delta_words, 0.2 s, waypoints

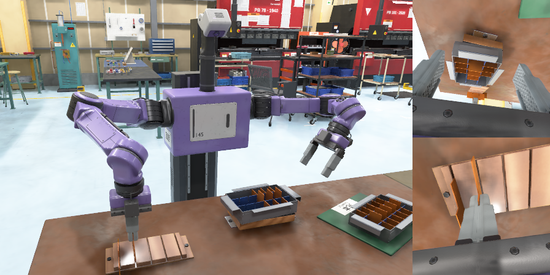R -178 490 680, -1 100 1, 96 0 29, 1. L 361 414 947, -50 84 -21, 37 -1 -93, 94. Base. Camera 560, 1 32 95, 100 -2 0

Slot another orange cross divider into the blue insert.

R right 6 up 52 away 4 tipaway 0 close 1 L right 0
